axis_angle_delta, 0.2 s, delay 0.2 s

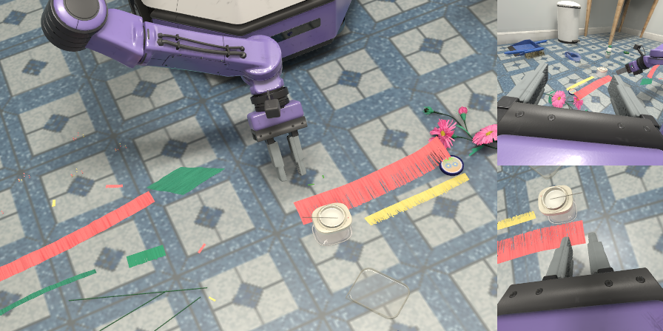R 533 -135 73, 68 -7 -73, -10 -99 0, 27. L 403 337 280, 74 -67 -7, -68 -73 -9, 94. Camera 1320 -457 1244, -57 18 -80, 41 91 -9

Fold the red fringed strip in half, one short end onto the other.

right position: 2.6 -0.4 -2.9; rotation: 0.39 0.13 0.91 0.1; gripper: 2.0
left position: 0.0 0.0 0.0
